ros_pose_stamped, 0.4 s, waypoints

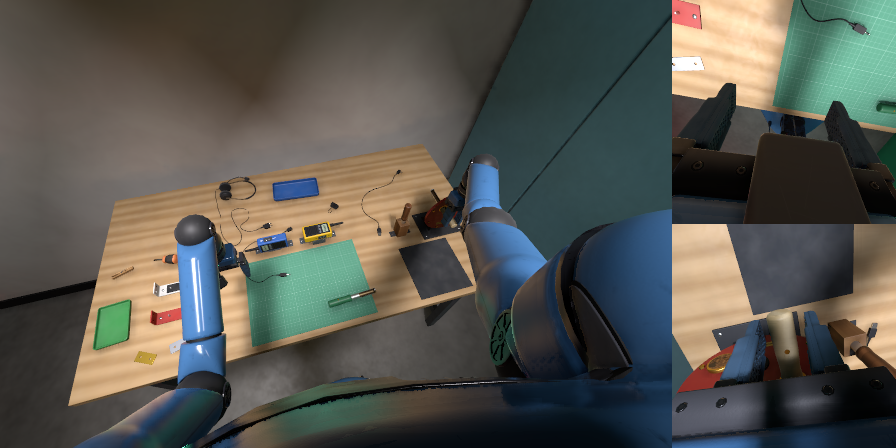R 521 -561 964, -11 14 -98, 3 99 14, 41. L 500 172 1022, 0 0 -100, 0 -100 0, 94. Base. Camera 99 -21 1747, 55 -16 -82, -29 -96 0
right_pose: {position: {x: 0.5210, y: -0.5606, z: 0.9641}, orientation: {x: -0.011, y: -0.996, z: -0.071, w: 0.054}}
right_gripper: {position: 0.0410}
left_pose: {position: {x: 0.5003, y: 0.1720, z: 1.0225}, orientation: {x: -1.000, y: 0.000, z: 0.000, w: 0.000}}
left_gripper: {position: 0.0940}
base: {forward: 0.0000, left: 0.0000, turn_left: 0.000}

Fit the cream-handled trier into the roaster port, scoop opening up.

right_pose: {position: {x: 0.5211, y: -0.5622, z: 0.9723}, orientation: {x: -0.011, y: -0.996, z: -0.071, w: 0.053}}
right_gripper: {position: 0.0598}
left_pose: {position: {x: 0.5007, y: 0.1720, z: 1.0222}, orientation: {x: -1.000, y: 0.000, z: 0.000, w: 0.000}}
